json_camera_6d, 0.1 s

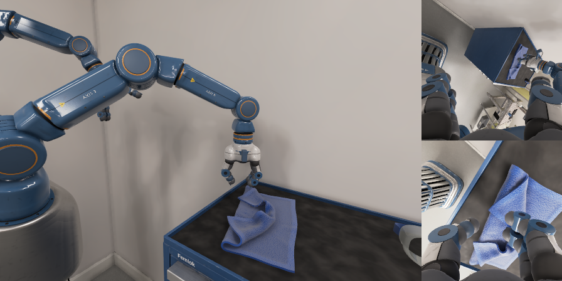R 95 118 673, -2 98 21, 100 2 0, 36, tips 0 -30 116, 15 28 118, -15 29 117. L -316 -125 747, 54 84 7, 84 -53 -8, 115, tips 0 72 116, 15 -71 117, -15 -71 117. Camera 1305, 2 -98 -21
{"right": {"position": [0.095, 0.118, 0.673], "rotation": [0.004, -0.212, 0.977, 1.000, 0.017, -0.001], "gripper": 0.036, "thumb": [0.000, -0.030, 0.116], "index": [0.015, 0.028, 0.118], "middle": [-0.015, 0.029, 0.117]}, "left": {"position": [-0.316, -0.125, 0.747], "rotation": [0.035, -0.102, 0.994, 0.842, -0.533, -0.084], "gripper": 0.115, "thumb": [0.000, 0.072, 0.116], "index": [0.015, -0.071, 0.117], "middle": [-0.015, -0.071, 0.117]}}

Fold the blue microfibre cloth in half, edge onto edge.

{"right": {"position": [0.102, 0.146, 0.678], "rotation": [-0.084, -0.213, 0.974, 0.996, -0.009, 0.084], "gripper": 0.036, "thumb": [0.000, -0.030, 0.116], "index": [0.015, 0.029, 0.117], "middle": [-0.015, 0.029, 0.117]}, "left": {"position": [-0.316, -0.125, 0.747], "rotation": [0.035, -0.102, 0.994, 0.842, -0.532, -0.084], "gripper": 0.115, "thumb": [0.000, 0.072, 0.116], "index": [0.015, -0.071, 0.117], "middle": [-0.015, -0.071, 0.117]}}
